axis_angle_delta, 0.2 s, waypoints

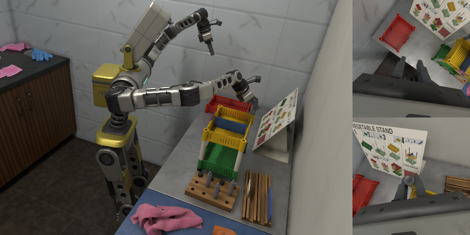R 661 55 290, 67 20 -71, 29 -96 0, 19. L 407 332 440, 42 7 -91, 18 -98 0, 30. Base. Camera 399 -1223 936, -8 85 -52, 99 15 9

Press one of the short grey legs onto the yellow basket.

right position: 0.0 0.0 -0.6; rotation: -0.01 1.00 -0.06 0.1; gripper: 0.0
base: 0.0 0.0 0.0
